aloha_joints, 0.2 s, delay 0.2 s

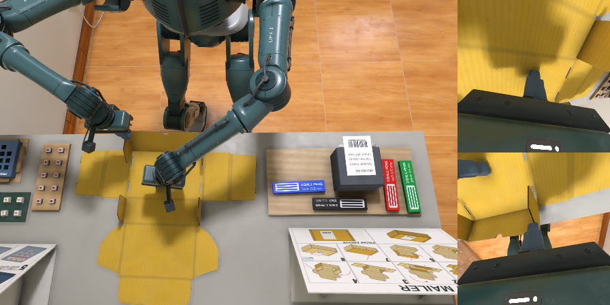R joints 102 49 -106 112 -80 74 -120, 418 -168 90, -1 14 -99, 1 -99 -14, 0. L joints 89 4 -107 60 110 -57 52, 541 -69 15, 2 -35 -94, 2 -94 35, 0. Torso joints 324. Base. Camera 749 196 985, -31 -7 -95, -8 100 -4
[1.549, 0.068, -1.872, 1.054, 1.927, -1.002, 0.901, 0.00, 1.779, 0.851, -1.842, 1.953, -1.402, 1.299, -2.094, 0.00, 0.324, 0.000, 0.000, 0.000]

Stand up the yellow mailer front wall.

[1.529, 0.057, -1.878, 1.039, 1.926, -1.002, 0.888, 0.00, 1.720, 0.836, -1.821, 1.826, -1.376, 1.249, -2.213, 0.00, 0.323, 0.000, 0.000, 0.000]
